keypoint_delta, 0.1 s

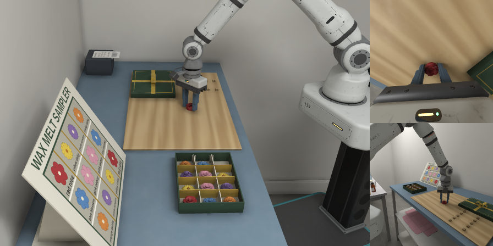R 49 695 1288, 1 100 0, -76 0 65, 35. Base. Camera 721, 2 51 86, 100 -4 0

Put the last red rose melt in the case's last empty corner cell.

R501485498496500503503500497
